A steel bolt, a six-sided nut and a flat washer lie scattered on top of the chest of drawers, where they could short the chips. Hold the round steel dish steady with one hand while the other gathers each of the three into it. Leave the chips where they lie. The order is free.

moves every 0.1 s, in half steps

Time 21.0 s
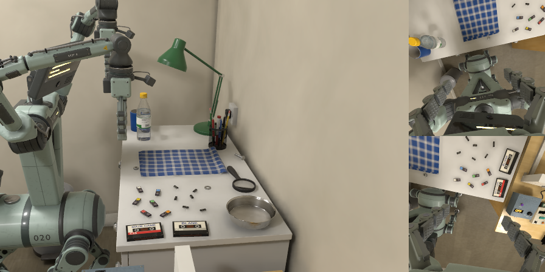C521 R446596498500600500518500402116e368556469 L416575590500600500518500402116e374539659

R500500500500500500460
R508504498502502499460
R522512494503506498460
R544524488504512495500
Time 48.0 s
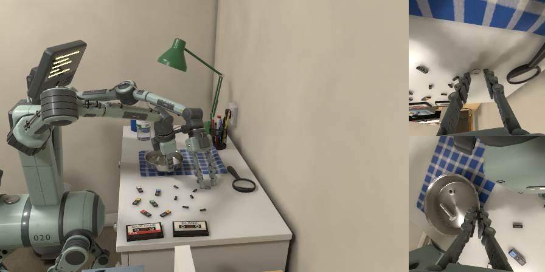C521 R475651558508591541540535415004e412573475 L509656540525586456587500550033e427600619

L501510495500500500490
L500510496500500500490
L500510496500500500490
hold
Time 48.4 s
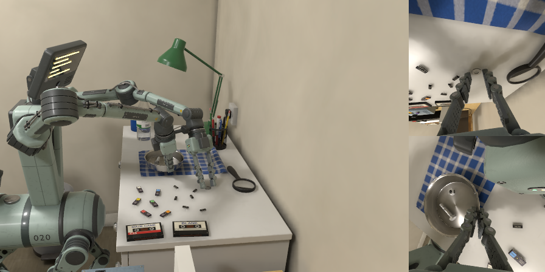C521 R475651558507591541540535415004e412573475 L510656540525586456587500550024e427600619

L501510497500500500490
hold
hold
hold
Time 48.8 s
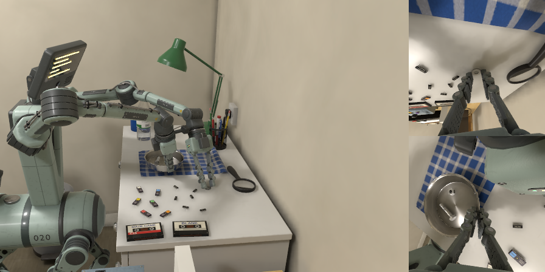C521 R475651558507591541540535415004e412573475 L510656540525586456586500550021e427600619

L498502501501500502497
L497488506
L493468511
L490446518
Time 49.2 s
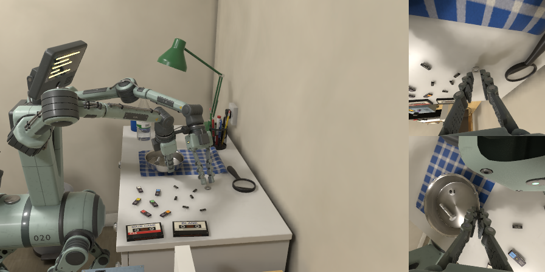C521 R475651558507591541539535415004e412573475 L509651541525586456586500550018e427598620

L488444519
L493466511
L497488502
L500498500
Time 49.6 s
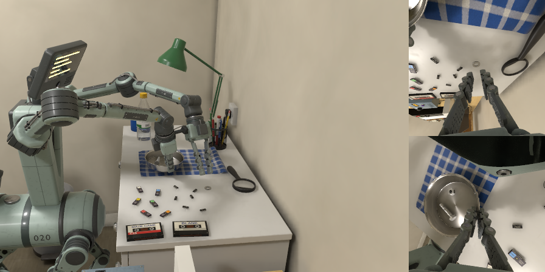C521 R475651558507591541539535415004e412573475 L507645543525587457586500550018e426593624

L500500500500500500515
L501510495
L506522490
L508534486
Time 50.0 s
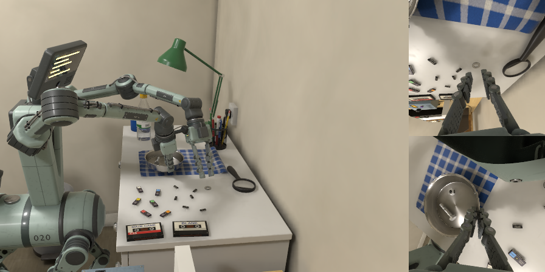C521 R475651558507591541539535415004e412573475 L508648542525587457586501550029e426595622

L510540482
L510536482
L508526486
L503514494
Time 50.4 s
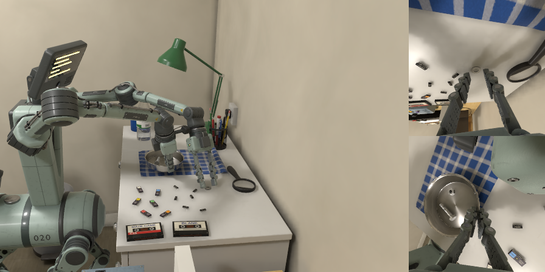C521 R475651558507591541540535415004e412573475 L510655539524587456587501550033e427601617

L501506497
hold
hold
L500504500
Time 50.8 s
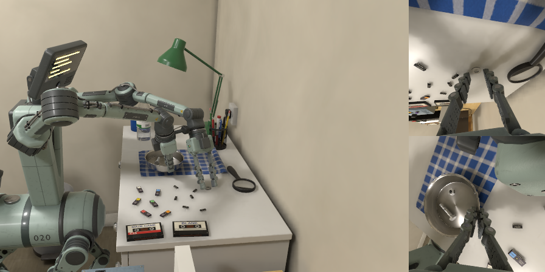C521 R475651558507591541539535415004e412573475 L510656538525587456587500550033e427602616

L503506501
L502508499
L502512499
L502512499500500500490
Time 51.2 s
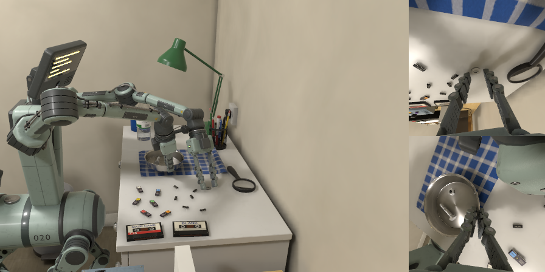C521 R475651558508591541540535415004e412573475 L510656538525586456586500550033e427602616

L502512499502500499490
L502512499502500499490
L502512499501500502490
L504512502500500500495
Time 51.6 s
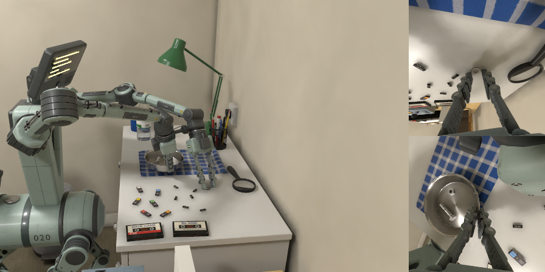C521 R475651558507591541540535415004e412573475 L510656538525586456587501550024e427602616

L503512501502500499500
hold
hold
L501510502
L501500502
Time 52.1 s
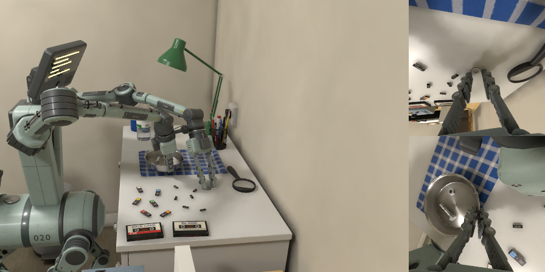C521 R475651558507591541540535415004e412573475 L510656538525586456587500550023e427602616

L501490502
L499474503
L496462505
L493458511
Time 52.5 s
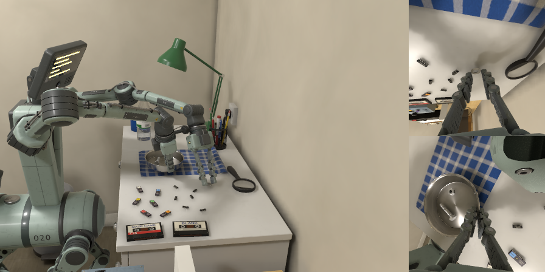C521 R475651558507591541539535415004e412573475 L510651539525587457587500550023e426599616

L491460517
L492468514
L493478509
L497490502
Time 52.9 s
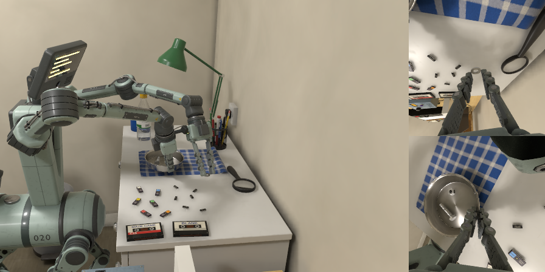C521 R475651558507591541539535415004e412573475 L509645542525587457587500550023e426594620

hold
L500500500
hold
L499500503
L498498517
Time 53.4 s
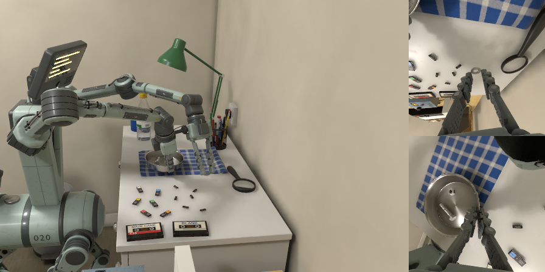C521 R475651558507591541539535415004e412573475 L508644542525587457587500550023e426594621

L495496535
L487494561501502502500
L480494581504504502500
L470492594504504502500e488464598
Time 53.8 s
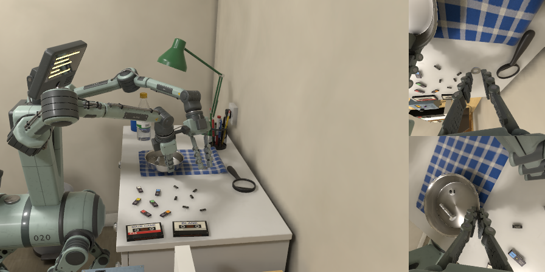C521 R475651558507591541539535415004e412573475 L506643554525587457587499549023e426589635

L456492595505506504500e479460598
L438488585505506504500
L424488568506506503500
L410492544507506505500
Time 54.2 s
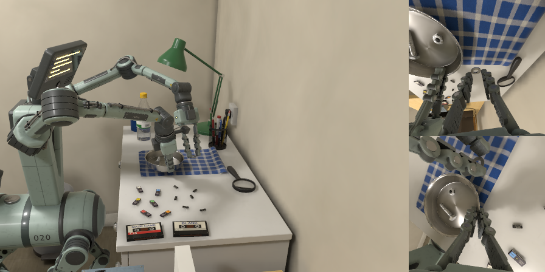C521 R475651558507591541539535415004e412573475 L493641572522589459589499546023e419580657

L404494522506506506500
L415506506505504504500
L436520501504504502500
L463538496
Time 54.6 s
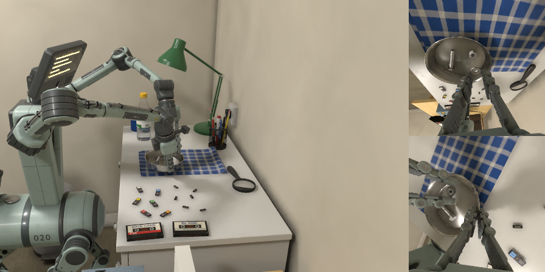C521 R475651558507591541539535415004e412573475 L476642575519590462590499543023e413574666

L486546492
L498540492
L500526493
L501514497
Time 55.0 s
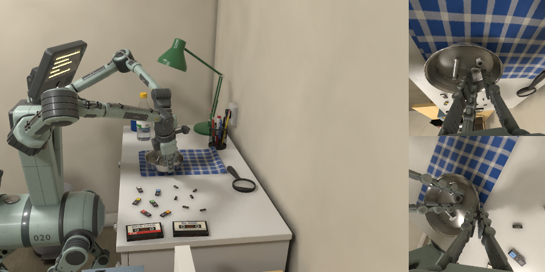C521 R475651558507591541539535415004e412573475 L474650574518591462591499542023e415577665

L502506499500500500510
L500504500500500500508
L500502500e497492495
Le497492495
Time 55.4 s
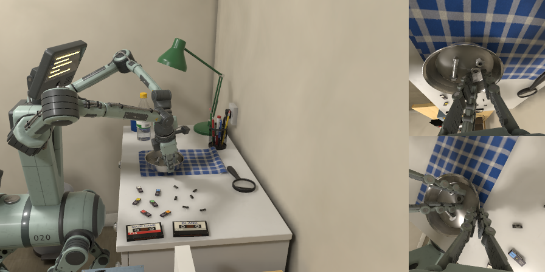C521 R475652558508591541539535415004e412573475 L474651574518590461591500542023e415576665

hold
hold
hold
hold
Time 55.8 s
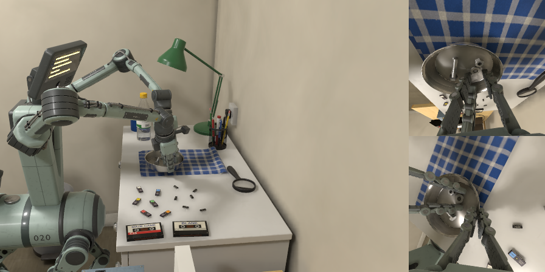C521 R475652558507591541540535415004e412573475 L474651574519590462591499542030e414576665

L497490502
L496474505
L492452510
L481436516500500500539
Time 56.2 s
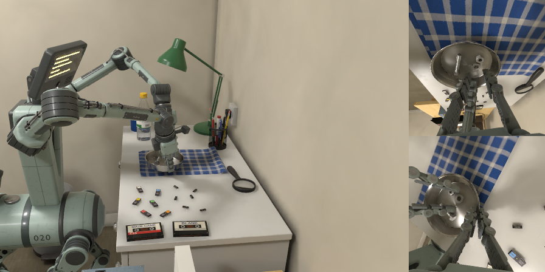C521 R475651558507591541539535415004e412573475 L473644576519590462591499542031e413574666

L461434525
R499496498 L441442530
R499482498 L433450532
R502466496 L432456531
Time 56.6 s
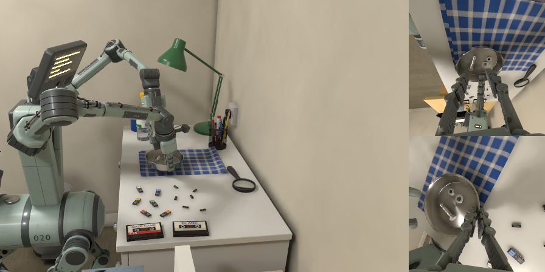C521 R475649558507591541539535415004e412573474 L460631582519590462590499543050e403567675

R516456479501508502500 L439464526
R530456459500518500500 L452474521e463482524
R542470438500524500500 L466482513
R552488426500528500500 L479488508
